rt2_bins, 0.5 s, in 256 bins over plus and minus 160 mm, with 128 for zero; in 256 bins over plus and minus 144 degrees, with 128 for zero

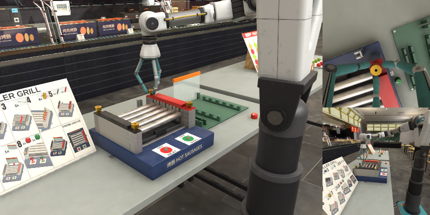R 614 -265 939, 0 0 -100, -86 -52 0, 32, tips 0 -23 199, 19 11 199, -19 11 199. Base. Camera -140 641 1326, 57 -73 -37, -80 -61 -2

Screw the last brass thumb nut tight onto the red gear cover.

0 128 128 128 128 128 127 214 128 131 128 126 127 128 130 126 128 128 128 128
